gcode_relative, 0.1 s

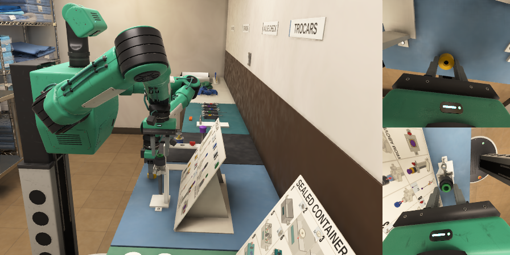R 361 -118 202, 0 0 -100, -100 -1 0, 36. L 299 77 19, -1 0 -100, 0 -100 0, 38. Base. Camera 487 -1124 623, -2 95 -31, 100 3 2

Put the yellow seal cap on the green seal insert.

T1 G91 G1 X4.6 Y1.9 Z12.3
T2 G91 G1 X1.7 Y-2.8 Z11.7 A0.0 B0.0 C3.5 S28.2
